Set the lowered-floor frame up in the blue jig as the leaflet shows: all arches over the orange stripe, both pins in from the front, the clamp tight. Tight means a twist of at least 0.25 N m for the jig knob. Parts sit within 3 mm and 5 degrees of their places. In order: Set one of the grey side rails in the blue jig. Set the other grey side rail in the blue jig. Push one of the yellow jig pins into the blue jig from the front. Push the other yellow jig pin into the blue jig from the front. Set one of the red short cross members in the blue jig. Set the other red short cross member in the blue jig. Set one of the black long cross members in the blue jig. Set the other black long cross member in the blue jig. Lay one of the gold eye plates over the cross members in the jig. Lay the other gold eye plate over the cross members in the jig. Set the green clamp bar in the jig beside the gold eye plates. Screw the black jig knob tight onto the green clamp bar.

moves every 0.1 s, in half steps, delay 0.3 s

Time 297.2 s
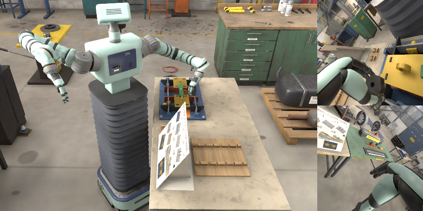C535 R389681529500600500558500418081t513490603i518589604m503590605e328640604 L559753654501600500556500583039t513491605i519440606m503439605e532715726

L465502588502496501500e422484540
L470506579502496501500
L476510565
L481512552502498501500
L488516537
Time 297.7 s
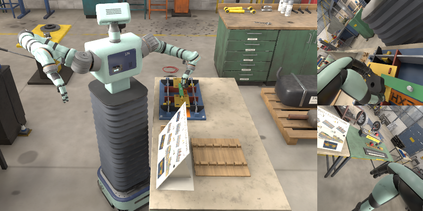C535 R389681529500600500558500418081t513490603i518589604m503590605e328640604 L548754680500600500553500585039t513492605i518440605m503440605e509710742

L492518522502498501500
L498512509
hold
hold
hold
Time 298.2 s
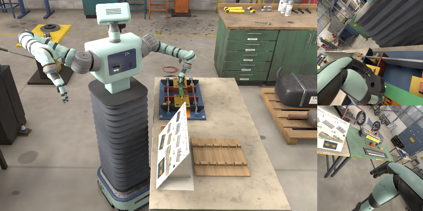C535 R389681529500600500558500418081t513490603i518589604m503590605e328640604 L544758691500600500551500586039t513492605i518440605m503440605e498708746

hold
hold
L501498496
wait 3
L499502494497500497500
L498506493497500495500
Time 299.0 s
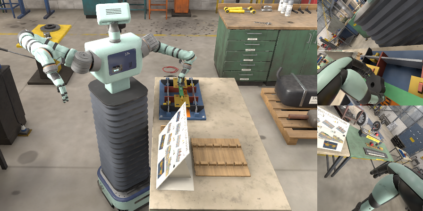C535 R389681529500600500558500418081t513490603i518589604m503590605e328640604 L544758691500600500551500586039t513492605i518440605m503440605e498709745

L498506493498500496500
L499504494498500499500
L500502497498500499500
L501504498
L501504498
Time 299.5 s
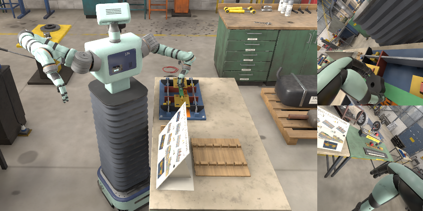C535 R389681529500600500558500418081t513490603i518589604m503590605e328640604 L544760690502600498551500586039t513492605i518440605m503440605e496711745

L501506498
L501504498
L501502498500504500500
L501500498500524500500t500482498e521502496
L501498498500546500500
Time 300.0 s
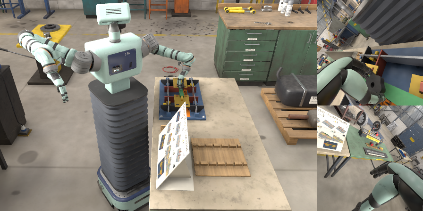C535 R389681529500600500558500418081t513490603i518589604m503590605e328640604 L544762690503600498551501586039t514492605i518440605m503440605e495712744

L500498500500568500500
L502498501502582501500
L502498501502578501500
L502498501500564500500t498481498
L503498500500538500500e528496491
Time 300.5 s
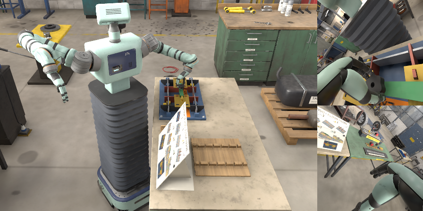C535 R389681529500600500558500418081t513490603i518589604m503590605e328640604 L543762690502600496581501559039t514492605i518440605m503440605e503710744

hold
hold
hold
L503498497504500501500t499486498i499508498m501505498
L501498496507500501500t500495500i500503500m500502500
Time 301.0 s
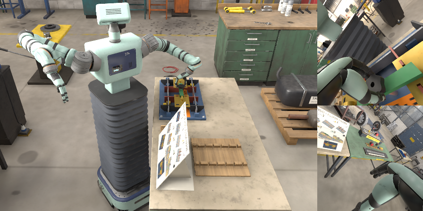C535 R389681529500600500558500418081t513490603i518589604m503590605e328640604 L543762691500600496597501523039t514491605i518440605m503440605e515706742

L497498495506500499500t500501500i500499500m499500500
L492498494t500501500i500499500m500499500
L489498491t500501500i500498500m500498500
L486498489t499500500i500497500m500497500
L488498480t499501500i500493500m500492500
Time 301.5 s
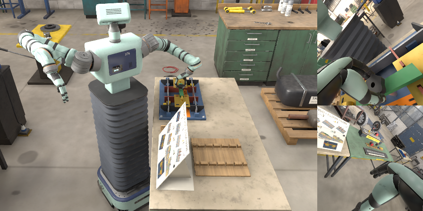C535 R389681529500600500558500418081t513490603i518589604m503590605e328640604 L543762691501600500597499523042t514494605i518439606m502439605e516705742

L489498473t497500500i500489500m500489500
L483498471t497497501
L473498476t497494501m501495500
L468498489t499491501
L466498501t501488501i499500500
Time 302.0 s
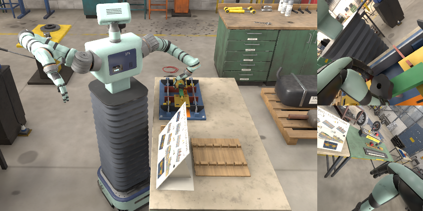C535 R389681530500600500558500418081t513490603i518589604m503590605e328640604 L541763687501600500597499523059t515504604i518432606m503432606e517706741

L470498515t506488501
L476498527t510489502
L488500534t515493502
L503500538
L517502537t517507502
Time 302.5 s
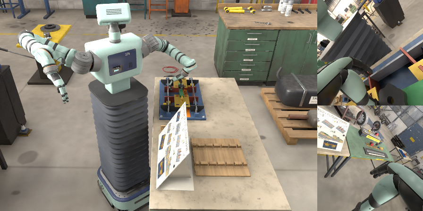C535 R389681528500600500558500418081t513490603i518589604m503590605e328640604 L533762685501600500597499522056t500496603i518427606m504427606e513707742

L529504528t515514501e503498500
L537504512t509518500e512504494
L539502496t503520499
L532500482502500501500t500517499
L521498474t498513499
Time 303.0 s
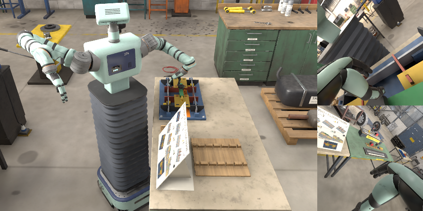C535 R388681530501600500558500418081t513490603i518589604m503590605e328640604 L535762693501600500597499523046t522485605i517427606m504427606e509705745

L508496471t492504500
L495498471t490495501
L484498475t491491501
L477498481t493487501
L469498490t497485501
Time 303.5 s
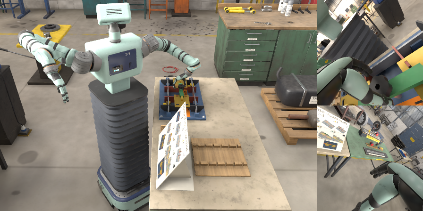C535 R389681529500600500558500418081t513490603i518589604m503590605e328640604 L541763687500600501597500523067t521506604i517427606m504427606e516706742

L466496501t501485501
L467496515t506486501
L476498527t510489501e464502512
L488500534t513494501
L504500537t514501501
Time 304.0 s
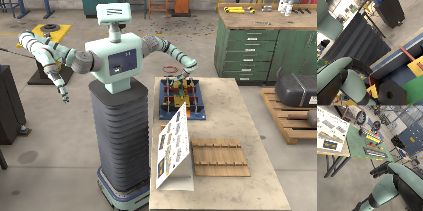C535 R389681529500600500558500418081t513490603i518589604m503590605e328640604 L536763684500600500597500523059t503499603i517427606m504427606e515707741

L518502532t513508501
L530504524t509513501
L537504512t504517501
L537502496t498518500
L532500482t497517500
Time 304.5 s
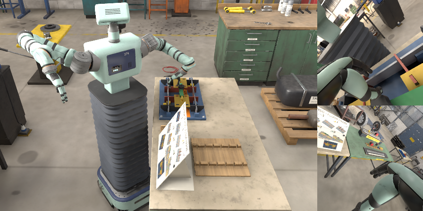C535 R388681529501600500558500418081t513490603i518589604m503590605e328640604 L533762692500600500597500523041t518481604i517427606m504427606e509705744

L523498475t495513499
L510498469t492507499
L497498469t492502500
L486496473t490497500
L477496481t492494501
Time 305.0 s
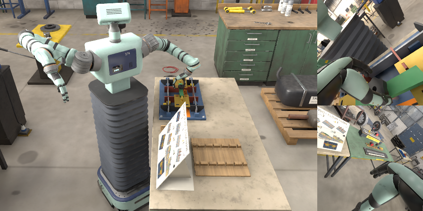C535 R389681529500600500558500418081t513490603i518589604m503590605e328640603 L541763689500600500597500524064t521503604i517427606m504427606e515705742

L469498490t493491500
L466498501t498490501e472508509
L469498513t504490501e467504512
L477498525t509491501e469496513
L488498534t513493502e472492513
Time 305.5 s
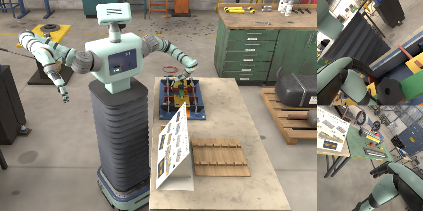C535 R389681529500600500558500418081t513490603i518589604m503590605e328640604 L536763684500600500597500523063t504503603i517427606m504427606e516707741

L503500538t515498502
L517502537t516505502
L529502528t516513502
L537504515t512518501
L540504499t505522500
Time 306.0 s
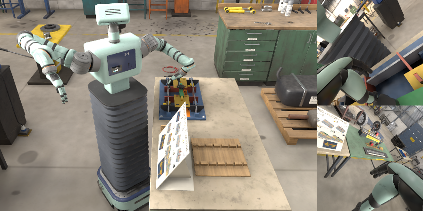C535 R388681528501600500558500418081t513490603i518589604m503590605e328640604 L532763689500600500597500523041t507480603i517427606m504427606e509706744

L535502482t499520499
L526500475t498515499
L512496482t495508499
L501496496t491497501
Lt491491501
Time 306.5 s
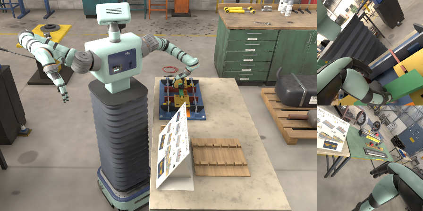C535 R389681530500600500558500418081t513490603i518589604m503590605e328640603 L539764692500600500597500524059t525498604i517427606m504427606e514705743

Lt493490501
Lt496490501
L498498493t496490501
L496498479t497489501
L491496470t497488500
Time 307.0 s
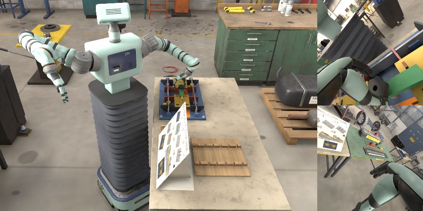C535 R389681529500600500558500418081t513490603i518589604m503590605e328640604 L541764690500600500597500523062t515502604i517427606m504427606e516705742

L480496471t497485500
L471498479t499484500e488514498
L465498492t503484500
L465496505t506487500
L471496517t509491501
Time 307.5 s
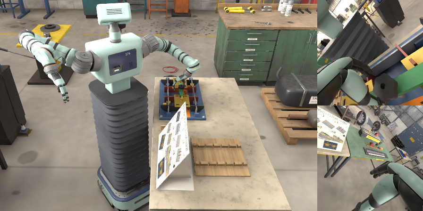C535 R390681529500600500558500418081t513490603i518589604m503590605e328640604 L539764685500600500597500523059t507499604i517427606m504427606e517706741

L481498526t510496501
L495500532t510502501
L508502532t509506501
L520502526t507510501
L529502518t504514501
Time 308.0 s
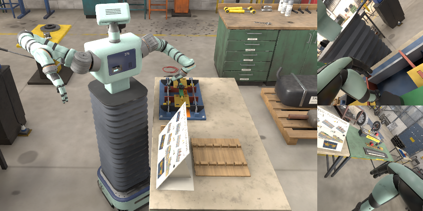C535 R388681529501600500558500418081t513490603i518589604m503590605e328640604 L532763687500600500597500523042t510481604i517427606m504427606e511707743

L536502506t500517501
L536502493t495519501
L531500481t491517500
L523500472t488512499
L509498466t487505499e518512487
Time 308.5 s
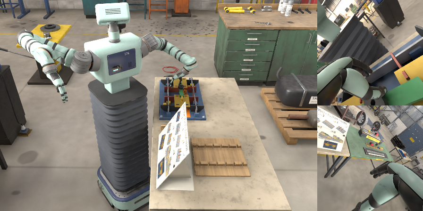C535 R388681529501600500558500418081t513490603i518589604m503590605e328640603 L537764693500600500597500524048t524488604i517427606m504427606e511705744

L495496465t490500499e509514489
L481496472t492496500
L474498481t494493500
L469498493t498491500
L468498505t502491500
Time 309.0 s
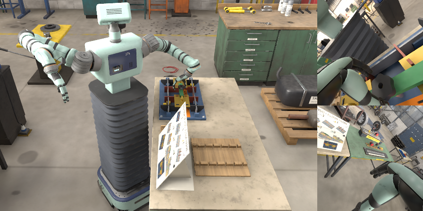C535 R389681529500600500558500418081t513490603i518589604m503590605e328640604 L540764686500600501597500524065t512505603i517427606m504427606e517707741

L472496516t506492501
L481498526t510494501
L494498533t513496502
L504500537t515499502
L517502537t519505502
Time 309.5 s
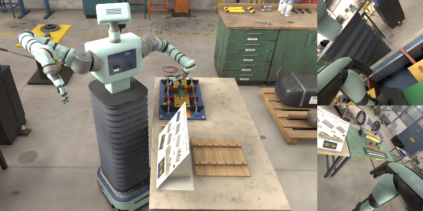C535 R389681529500600500558500418081t513490603i518589604m503590605e328640604 L534764685500600500597500523055t501495602i517427606m504427606e513707742

L530504529t521510503
L543506520t523517503e518502494
L552508509t520525503e528508487
L558508501t518535503e535504485
L558508501t515546503e533502485
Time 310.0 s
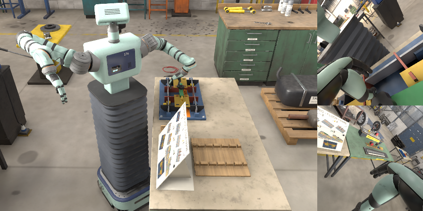C535 R388682528501600500558500418081t513490603i518589604m503590605e328640604 L534763691500600500597500522032t508471601i517427606m504427606e510705744

L547506505t512558502
L525516504t506559497
Lt503552494
Lt492524496
L500498500t489486504
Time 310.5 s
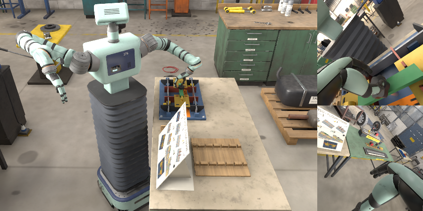C535 R388681529501600500558500419081t513490603i518589604m503590605e328640603 L543761690500600500597500523034t527474602i517427606m504427606e518704741

Lt488476506
Lt491480504
Lt495489501
L501498498t495495500
L503502503499500502500
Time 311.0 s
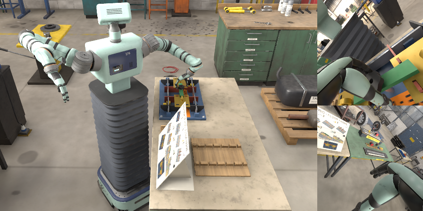C535 R389681530500600500558500418081t513490603i518589604m503590605e328640604 L545764691500600500597500523066t520506604i517427606m504427606e518706741

L503502503497490500500
L502500501499474502500
L498498499500456500500
L498498496500444500500
L500498497500442500500e448522507
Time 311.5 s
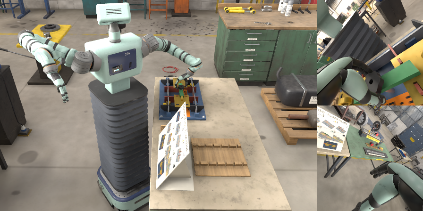C535 R389681529500600500558500418081t513490603i518589604m503590605e328640604 L545765691500600499596501529055t513495605i517427606m504427606e516706741

L500496497500448500500
L501498498500466500500
L501498498500486500500
hold
hold
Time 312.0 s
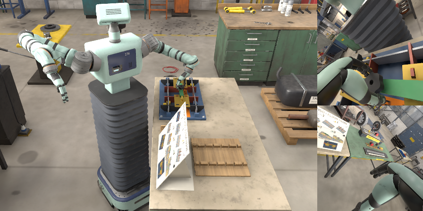C535 R389681529500600500558500418081t513490603i518589604m503590605e328640604 L544764691500600499573501568055t512495605i517427606m504427606e505710743

Lt500501500i500499500m500501500
L501498498t500496500i500504500m500505500
hold
Lm500505500
Lt500497500i500504500m500505500
Lt500496500i500504500m500505500
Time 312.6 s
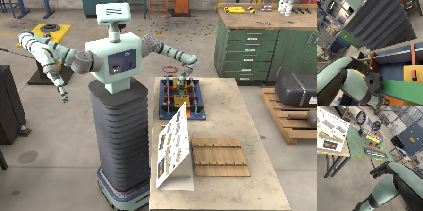C535 R389681529500600500558500418081t513490603i518589604m503590605e328640604 L545765691500600499569501573054t512494605i517428606m504428606e503710744

Li500505500m500506500
Lt500496500i500501500m500500499
Lt501492499i500505499m500503499
Lt502476495i500515497m500509497
Lt503464488i500524493m500514496
Lt503462486i499526492m500515495
Lt502468490i499522494m500514496
hold
